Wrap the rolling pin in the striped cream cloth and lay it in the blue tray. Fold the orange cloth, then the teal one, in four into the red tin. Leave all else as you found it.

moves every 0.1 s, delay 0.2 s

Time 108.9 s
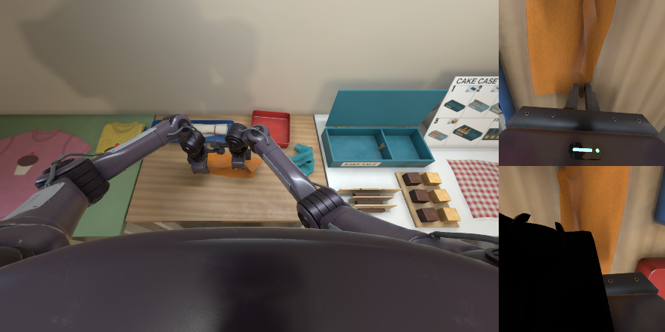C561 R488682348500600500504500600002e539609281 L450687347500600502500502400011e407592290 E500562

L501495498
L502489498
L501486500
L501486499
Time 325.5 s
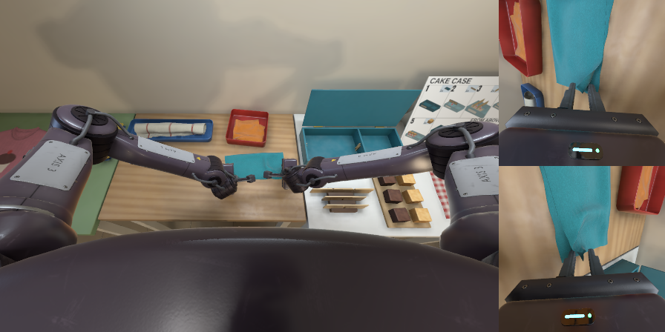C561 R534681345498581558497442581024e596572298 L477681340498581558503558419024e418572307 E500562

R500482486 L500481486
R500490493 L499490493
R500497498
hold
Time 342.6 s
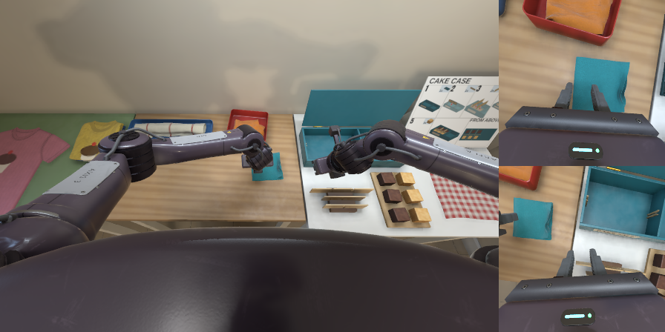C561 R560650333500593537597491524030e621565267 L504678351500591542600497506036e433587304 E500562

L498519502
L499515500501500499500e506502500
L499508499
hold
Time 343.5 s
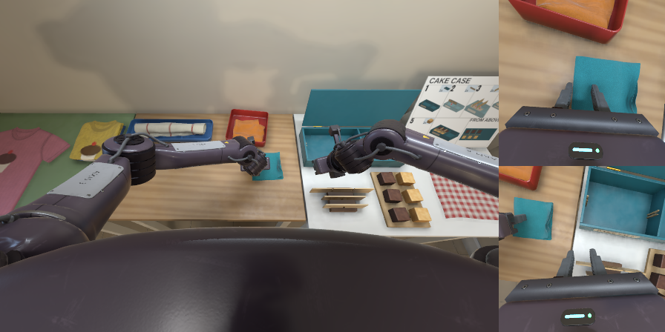C561 R560650333500593537597491524030e621565268 L504686353504590544600493505036e434588304 E500562

hold
hold
L500504497499501499490
L500504497499501500490
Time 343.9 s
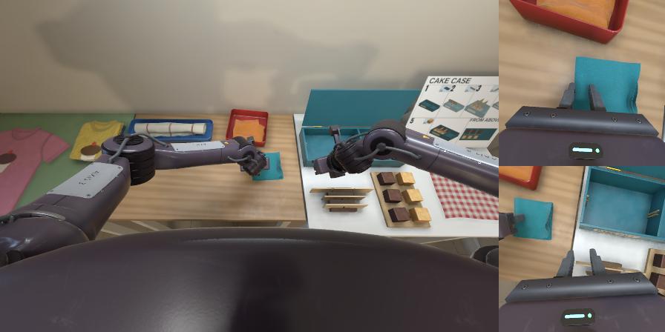C561 R560650333500593537597491524030e622565268 L504686353504589545600493505026e434588304 E500562

L500504497499500500490
hold
L500503498499500499491
L500503498499500499491
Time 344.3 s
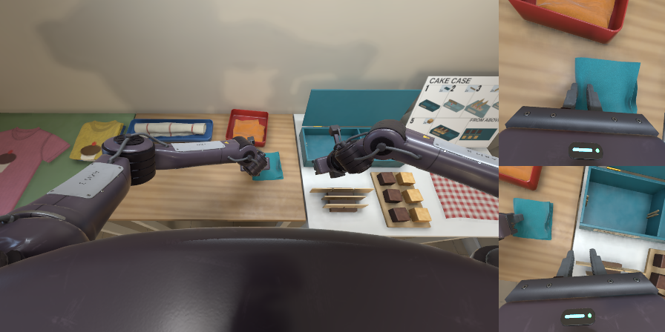C561 R560650333500593537597491524030e622565268 L504686353504590544600493505017e434588303 E500562

L500503498500500499491
hold
hold
hold
hold
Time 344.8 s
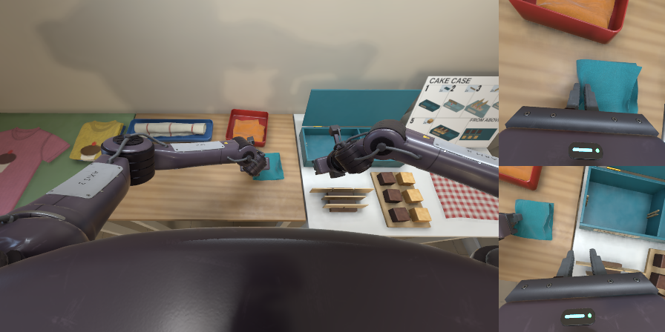C561 R560650333500593537597491524030e622565268 L504686353504589545600493505008e434588303 E500562

L500502497
L500495498
L499487499
L499482500500500500495
L499484499
L499490499
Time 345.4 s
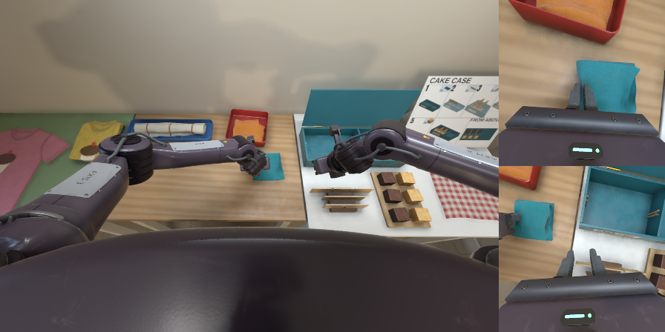C561 R560650333500593537597491524030e621565267 L504683353505590544600493505002e431587303 E500562

hold
R499500499 L499499499
hold
hold
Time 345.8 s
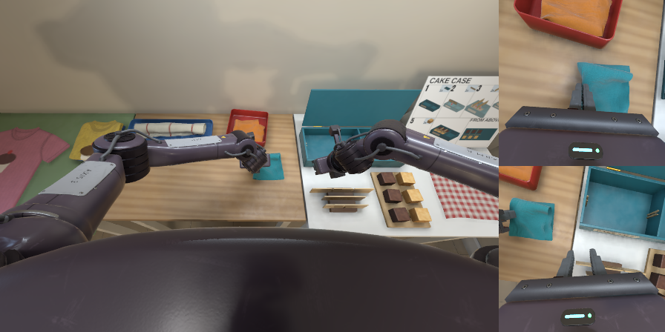C561 R560650333500593537597491524030e622565267 L504679353504590544600493504002e431586304 E500562

hold
hold
L498499499
hold
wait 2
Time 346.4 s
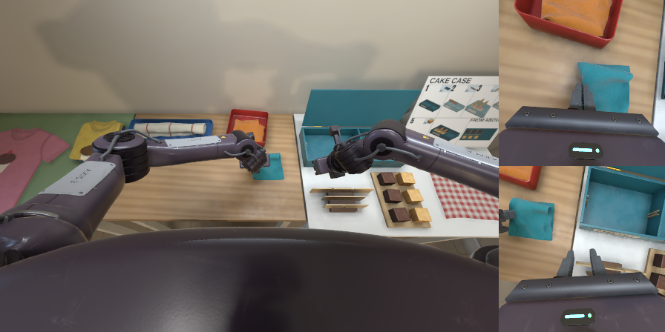C561 R560650333500593537597491524030e622565267 L503679353504590544600493504002e431586304 E500562

L499510499499500501500
L499519499498500502500e516504499
L500514499
hold
L499499498
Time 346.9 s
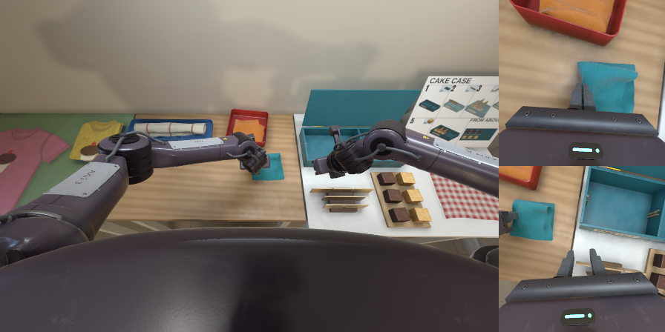C561 R560650333500593537597491524030e622565267 L503685353502590543600495505002e434588303 E500562

hold
L499499499500499500540
L499499499500499500540
L500500498500500500540
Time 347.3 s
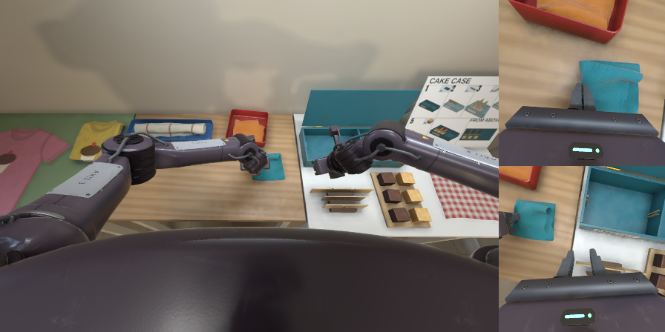C561 R560650333500593537597491524030e621565267 L503685353503590543600495505002e434588303 E500562

L499500498500500500540
L499499499500500500537
hold
hold
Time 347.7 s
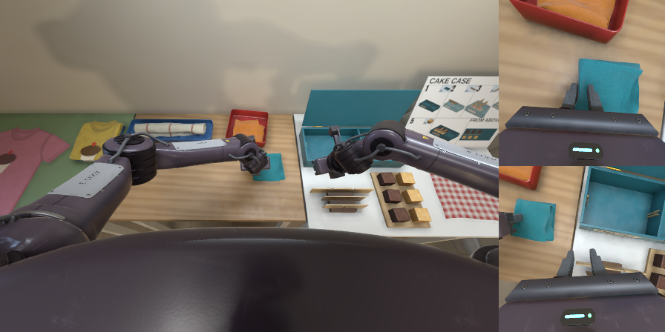C561 R560650333500593537597491524030e621565267 L503685352502591542600495505034e434588303 E500562

hold
hold
L499496499
L498490500500500501500
L498490500500500502500
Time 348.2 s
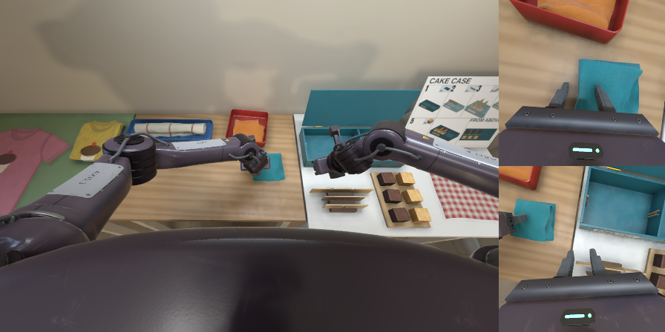C561 R560650333500593537597491524030e621565267 L504685352502591542600495505050e434588303 E500562

hold
hold
L500500499500500500503
L506502499496501500500
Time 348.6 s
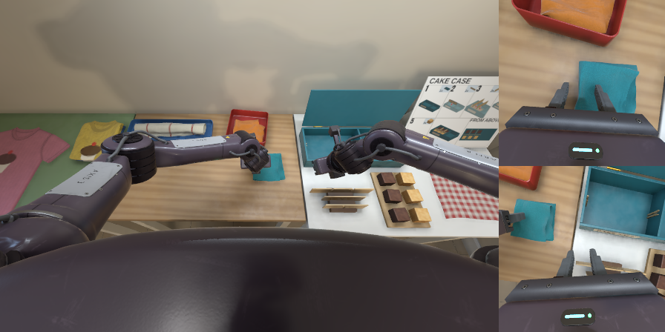C561 R560650333500593537597491524030e621565267 L503682353500591542600497505050e434587304 E500562

L512505499493502501500
L509510499
L503513499498500500500
L499508499
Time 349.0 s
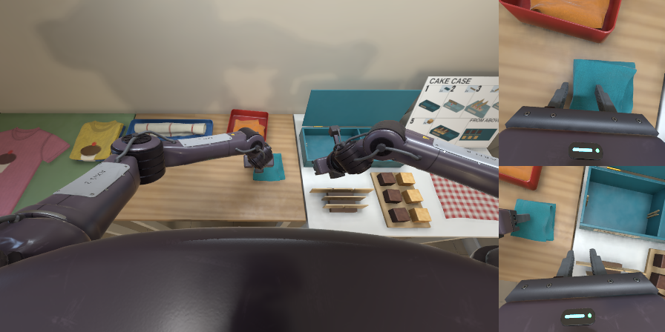C561 R560650333500593537597491524030e621565267 L507685353500593536600498504053e440588303 E500562

hold
hold
hold
hold
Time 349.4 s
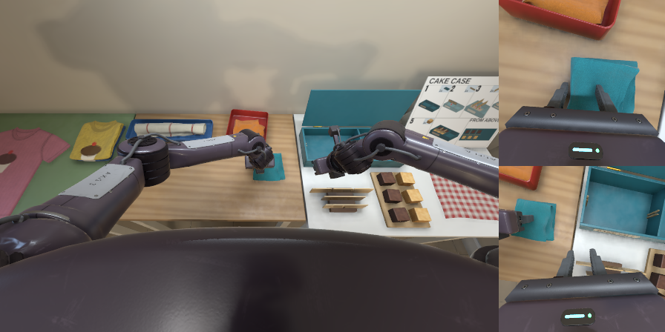C561 R560650333500593537597491524030e622565268 L508687353501593536600497504053e441589303 E500562

hold
L498503497500501501460
L498503497500501501460
L498503497500500501460
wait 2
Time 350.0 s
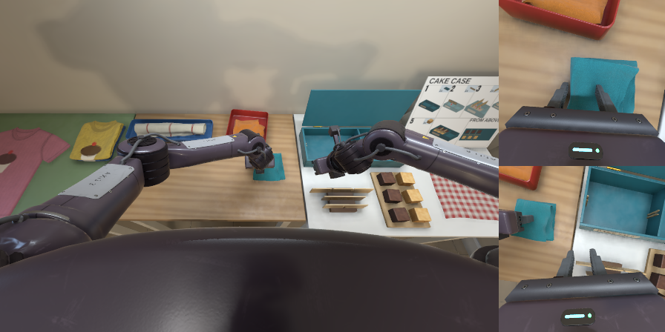C561 R560650333500593537597491524030e621565268 L508687353501593536600497503052e441589303 E500562

L496503498500500501490
L495503498500500501490
L495503498499500501493
L496503499499500501493
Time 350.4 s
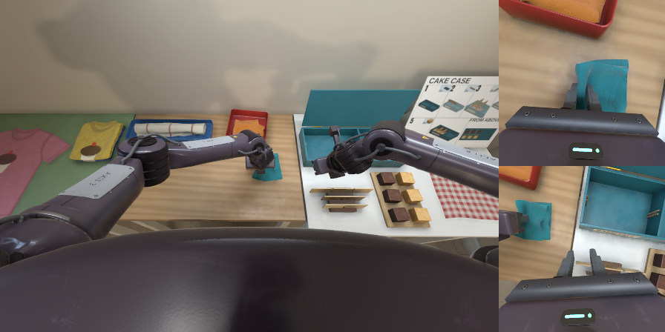C561 R560650333500593537597491524030e621565268 L508686353501593536600497503014e441589303 E500562

L497503498500500501490
L499503498500500500490
L497503498500500501491
L497503498500500501494
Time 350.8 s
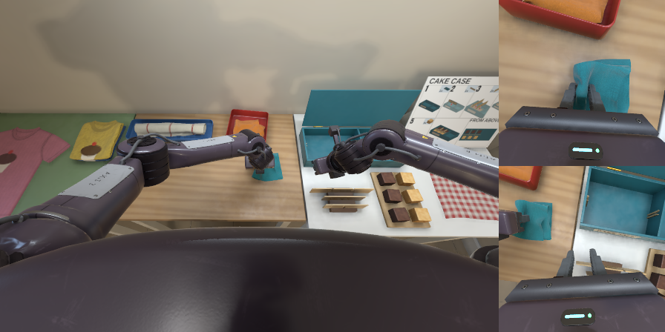C561 R560650333500593537597491524030e622565268 L508686353501593536600497503012e441589303 E500562

L498503499500500500491
L498503498500500500492
L498502498500500501495
L498495499
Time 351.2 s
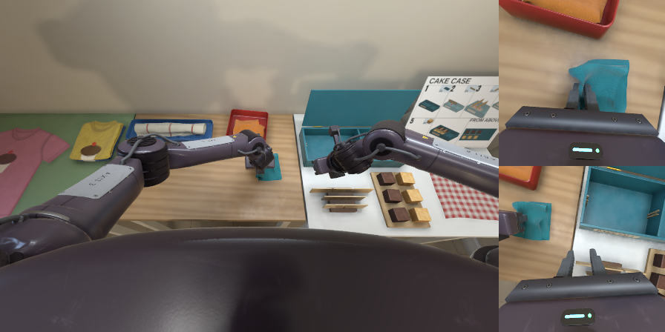C561 R560650333500593537597491524030e621565268 L507686353501593536600497504006e441589303 E500562

L498486499e498493505
L498481500
L498483499
L499490499
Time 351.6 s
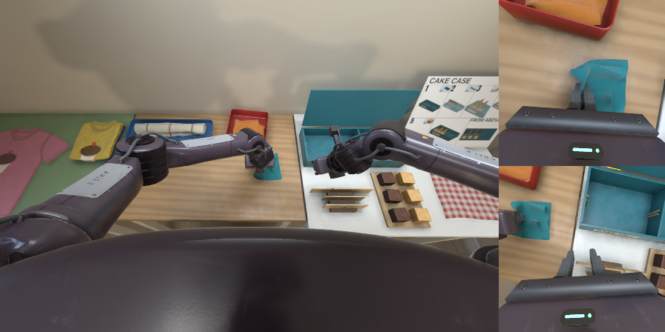C561 R560650333500593537597491524030e621565267 L507682353500593536600498503003e439587304 E500562

L499496499
hold
hold
L500497499500500499500
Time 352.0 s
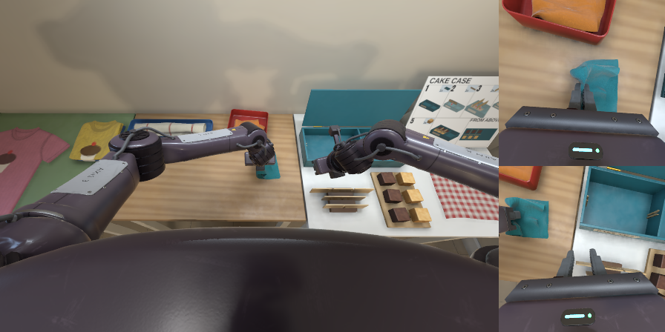C561 R560650333500593537597491524030e621565267 L507679353500593536600498503003e439586305 E500562

L501484500500500498500
L503469501501501497500
L506459505502502496500e492486508
L508455510503502496500e495483509
L511456519504503496500e499482509
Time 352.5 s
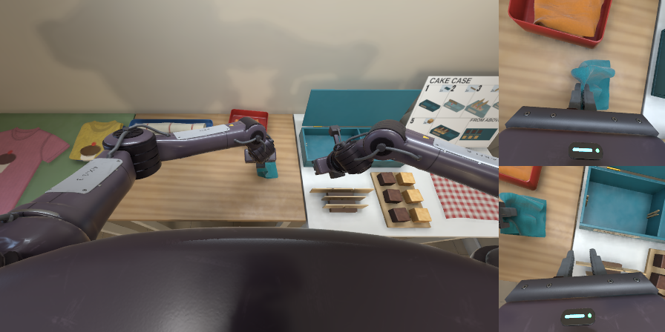C561 R560650333500593537597491524030e621565267 L508670353504593537600495502003e435583306 E500562

L513461528505505496500
L516467535506505496500
L517474540507505495500
L517484543506505495500
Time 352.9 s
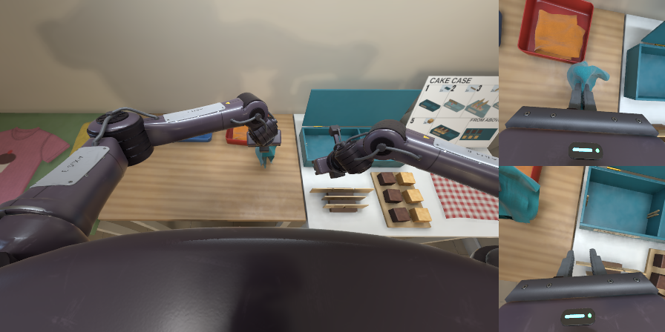C561 R560650333500593537597491524030e621565267 L514652364512590543599489496003e435575310 E500562

L517492545505505496500e526489504
L517500545504505497500e536491502
L517504543503504497500e546494498
L511508532502503498500
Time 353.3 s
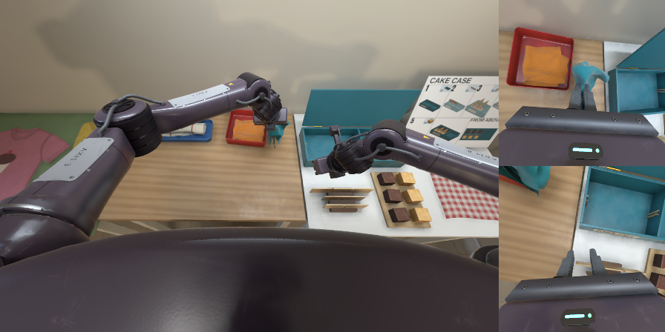C561 R560650333500593537597491524030e622565267 L522646384521585548598483487003e446571312 E500562

L506508521
L502509513
L500505505500500500500
hold
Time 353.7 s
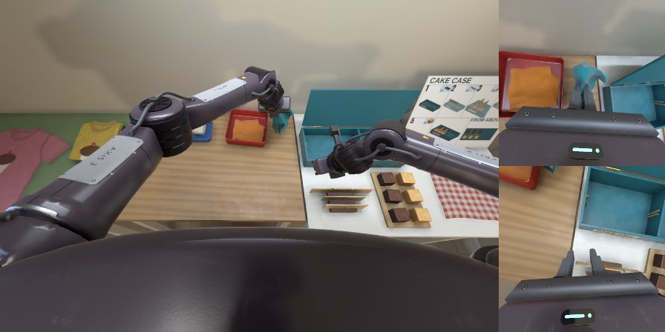C561 R560650332500593537597491524030e621565267 L527650397524584549597481484003e463570308 E500562

hold
hold
hold
hold
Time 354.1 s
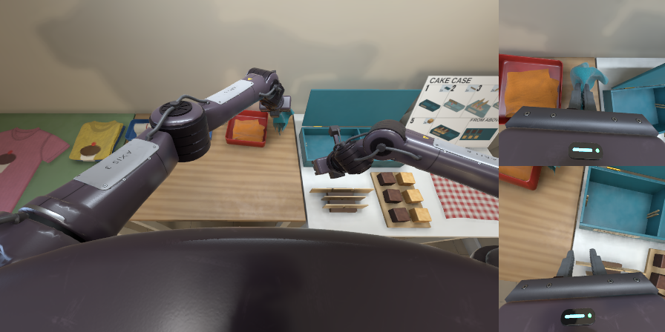C561 R560650333500593537597491524030e621565267 L527651399524584549597481484003e466570307 E500562

hold
hold
hold
hold
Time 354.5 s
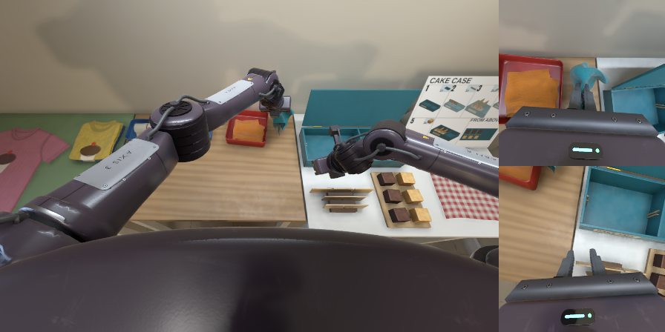C561 R560650333500593537597491524030e621565267 L528651399524584549597482484003e466570307 E500562

hold
hold
hold
hold
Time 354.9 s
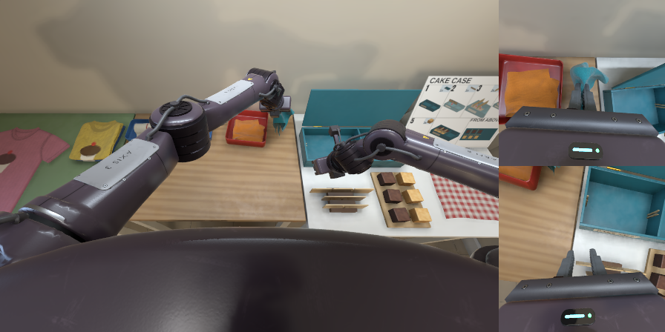C561 R560650332500593537597491524030e621565267 L528651399524584548597481484003e466570307 E500562

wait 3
Le502504498
Le499508498
Le498509497
Le498509497
Le500510497
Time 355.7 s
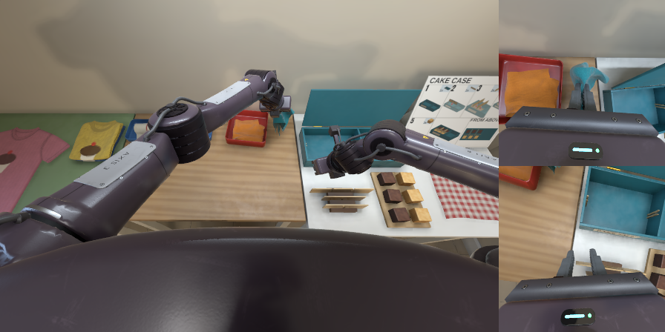C561 R560650332500593537597491524030e621564267 L528651399524584548597481484003e464573307 E500562

Le499511496
Le500511495
Le501511495
Le502511494
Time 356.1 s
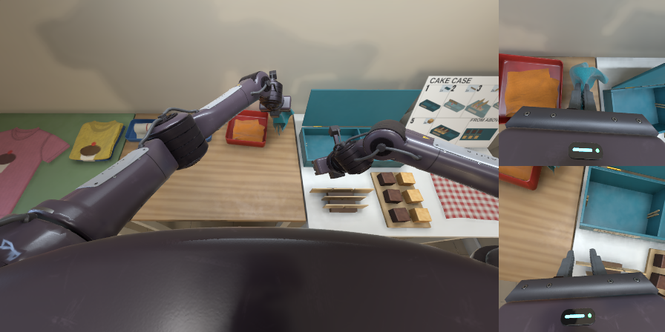C561 R560650332500593537597491524030e621565267 L527651398524584548597482484003e461578305 E500562

Le503512493
Le505511492
Le506510492
L499498498e507509492
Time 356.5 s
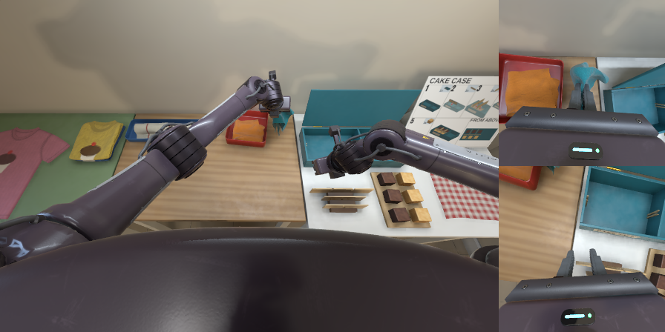C561 R560650332500593537597491524030e621565267 L527651398524584548597481484003e461585302 E500562

L498500498e508507493
L497510499500500500500
L494522499
L486527500499500500500
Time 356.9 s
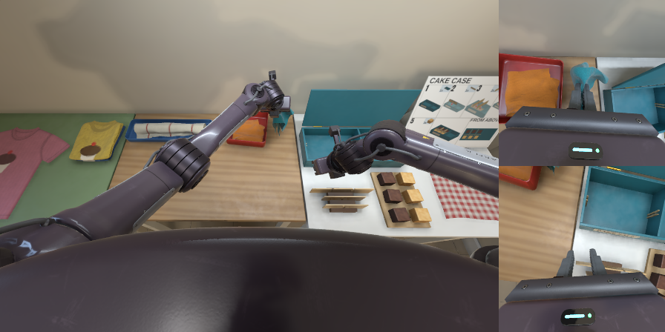C561 R560650333500593537597491524030e621565267 L527652398524584548597481484003e463588299 E500562

L478527500499500499500
L471522500499501497500
L466517500500501496500
L465512500500501496500
